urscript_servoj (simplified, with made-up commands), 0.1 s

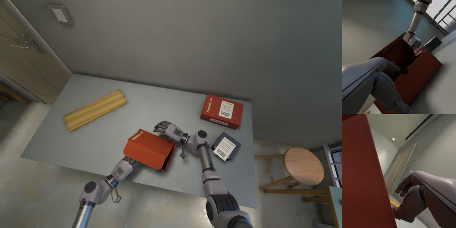R joints 16 -8 58 91 -61 -99, 508 68 109, 26 76 -60, 37 49 79, 37, tips 15 22 124, 23 74 125, 5 74 125, -13 75 122, -34 75 110. L joints -24 18 98 107 -38 -106, 353 180 65, 52 -38 -76, -52 56 -64, 96, tips 15 12 123, 26 -106 124, 5 -107 125, -16 -106 122, -40 -101 104. Torso joints 592. Base. Head 0 63. Camera 223 0 905, 45 0 -89, 0 -100 0
right: servoj([0.2757, -0.1458, 1.0088, 1.5828, -1.0656, -1.7336])
right: rq_move(157)
right: set_thumb([0.015, 0.022, 0.124])
right: set_index([0.023, 0.074, 0.125])
right: set_middle([0.005, 0.074, 0.125])
right: set_ring([-0.013, 0.075, 0.122])
right: set_little([-0.034, 0.075, 0.110])
left: servoj([-0.4166, 0.3102, 1.7111, 1.8628, -0.6579, -1.8452])
left: rq_move(0)
left: set_thumb([0.015, 0.012, 0.123])
left: set_index([0.026, -0.106, 0.124])
left: set_middle([0.005, -0.107, 0.125])
left: set_ring([-0.016, -0.106, 0.122])
left: set_little([-0.040, -0.101, 0.104])
set_torso([0.592])
set_base([0.000, 0.000, 0.0000])
set_head([-0.0012, 1.1011])

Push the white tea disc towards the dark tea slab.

right: servoj([0.2758, -0.1465, 0.9980, 1.5892, -1.0655, -1.7452])
right: rq_move(132)
right: set_thumb([0.015, 0.012, 0.125])
right: set_middle([0.005, 0.075, 0.125])
right: set_ring([-0.014, 0.074, 0.122])
left: servoj([-0.4282, 0.2424, 1.7659, 1.6495, -0.6076, -1.7714])
left: set_index([0.026, -0.105, 0.124])
left: set_little([-0.040, -0.103, 0.103])
set_base([0.000, 0.000, 0.0004])
